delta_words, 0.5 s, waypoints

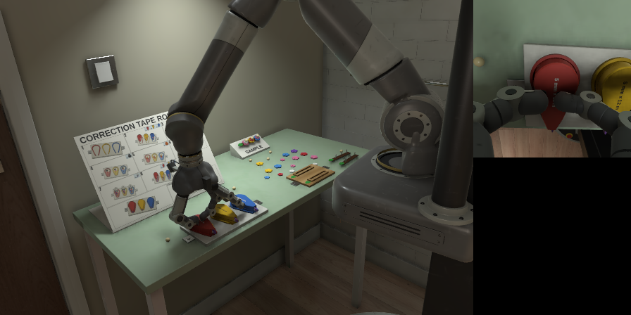R -135 540 847, 1 100 3, 74 -3 67, 5, tips 0 -16 153, 30 120 161, 0 12 156, -30 120 161. Base. Camera 569, -3 39 92, 100 7 0

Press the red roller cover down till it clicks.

R right 3 up 16 away 3 tipright 2 close 4t500500504i500494504m500501503r500496503 B499500500
